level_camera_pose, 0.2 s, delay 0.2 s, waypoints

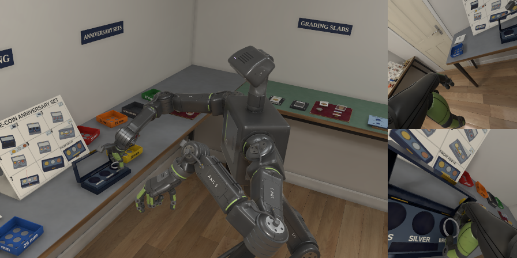R -279 910 1421, 10 99 8, -59 -1 81, 25, tips 17 19 107, 17 73 108, 6 45 63, -10 43 56, -22 42 51. L -64 742 939, 1 100 0, 99 -1 13, 77, tips 15 -1 125, 24 -93 125, 6 -93 125, -10 -40 66, -22 -39 60. Base. Camera 944, 3 45 89, 100 -6 0
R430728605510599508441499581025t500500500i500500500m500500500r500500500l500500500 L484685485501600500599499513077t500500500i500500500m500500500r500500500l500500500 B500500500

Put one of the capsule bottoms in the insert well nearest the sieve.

R429729604510599508441499581009t500504499i501494498 L484685485501600500599499513076i500500501m500501500
